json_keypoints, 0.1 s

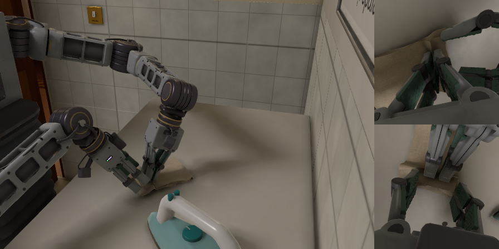R 521 55 41, 43 40 -81, 69 -72 1, 70. L 550 89 32, -29 -28 -91, -66 -63 40, 3. Camera 872 -640 584, -25 85 -46, 96 28 0
{"right": {"points": [469.6, 6.5, 138.0, 489.6, 87.3, 40.5, 551.9, 22.4, 41.1]}, "left": {"points": [585.0, 122.5, 141.6, 542.7, 81.2, 36.5, 558.1, 96.1, 27.1]}}

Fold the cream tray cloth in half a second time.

{"right": {"points": [472.1, 13.7, 131.4, 495.1, 95.4, 35.4, 556.0, 29.1, 35.7]}, "left": {"points": [585.4, 122.5, 141.4, 542.2, 80.4, 36.8, 559.2, 96.8, 26.4]}}
